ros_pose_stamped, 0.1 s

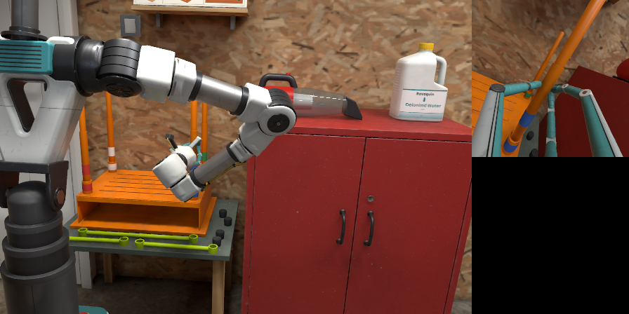R 557 -297 790, 99 -11 1, -11 -99 0, 13, tips 0 -28 198, 3 4 199, -3 4 199. Base. Camera -821 -520 1154, 96 6 -28, 7 -100 3
pose: {position: {x: 0.5567, y: -0.2967, z: 0.7900}, orientation: {x: 0.702, y: -0.039, z: 0.709, w: 0.042}}
gripper: {position: 0.0131}
thumb: {thumb_x: 0.0000, thumb_y: -0.0278, thumb_z: 0.1976}
index: {index_x: 0.0033, index_y: 0.0044, index_z: 0.1989}
middle: {middle_x: -0.0034, middle_y: 0.0043, middle_z: 0.1989}
base: {forward: 0.0000, left: 0.0000, turn_left: 0.000}

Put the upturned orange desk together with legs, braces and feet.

pose: {position: {x: 0.5570, y: -0.2962, z: 0.7825}, orientation: {x: 0.702, y: -0.039, z: 0.710, w: 0.042}}
gripper: {position: 0.0474}
thumb: {thumb_x: 0.0000, thumb_y: 0.0057, thumb_z: 0.1859}
index: {index_x: -0.0366, index_y: -0.0211, index_z: 0.1716}
middle: {middle_x: 0.0368, middle_y: -0.0210, middle_z: 0.1715}
